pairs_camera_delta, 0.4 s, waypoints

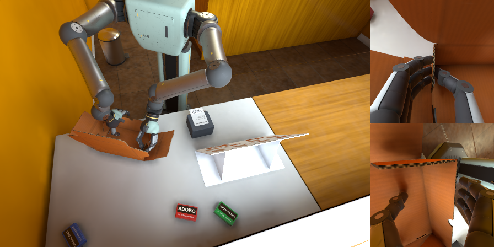R -344 1 1066, 5 22 97, 22 -95 21, 97, tips 0 -57 145, 23 57 147, 0 58 147, -23 57 147. L -196 124 967, -24 96 13, -96 -26 13, 0, tips 0 9 144, 23 -6 146, 0 -6 146, -23 -5 147. Base. Camera 1713, 4 -57 -82

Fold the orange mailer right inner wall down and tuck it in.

R: position x=+6 y=-3 z=+8 rotation rx=+0.5 ry=+1.6 rz=+1.6 grip=+5 thumb thumb_x=+0 thumb_y=-4 thumb_z=+0 index index_x=+0 index_y=+0 index_z=+0 middle middle_x=+0 middle_y=+0 middle_z=+0 ring ring_x=+0 ring_y=+0 ring_z=+0 | L: position x=-3 y=+0 z=+0 rotation rx=-0.1 ry=-0.7 rz=-1.6 thumb thumb_x=+0 thumb_y=-28 thumb_z=-18 index index_x=+0 index_y=+14 index_z=-7 middle middle_x=+0 middle_y=+16 middle_z=-7 ring ring_x=+0 ring_y=+18 ring_z=-9 | base forward=+0 left=+0 turn_left=+0.0
